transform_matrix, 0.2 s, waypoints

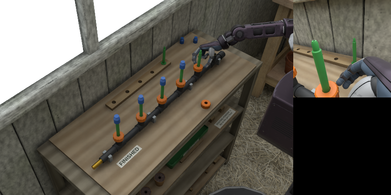R 496 -149 975, -14 69 -71, 98 19 0, 36, tips 12 13 104, 19 60 105, 5 65 105, -8 34 54, -18 33 49. Base. Camera -67 817 1960, 45 -50 -74, -74 -67 1
matrix: -0.134 0.982 -0.137 0.496 0.694 0.191 0.694 -0.149 0.707 -0.002 -0.707 0.975; gripper: 0.036; thumb: 0.012 0.013 0.104; index: 0.019 0.060 0.105; middle: 0.005 0.065 0.105; ring: -0.008 0.034 0.054; little: -0.018 0.033 0.049
base: 0.000 0.000 0.000

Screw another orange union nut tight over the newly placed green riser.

matrix: -0.140 0.981 -0.136 0.495 0.697 0.195 0.690 -0.150 0.703 0.002 -0.711 0.975; gripper: 0.039; thumb: 0.013 0.014 0.104; index: 0.020 0.065 0.105; middle: 0.005 0.064 0.105; little: -0.018 0.033 0.050
base: 0.000 0.000 0.001
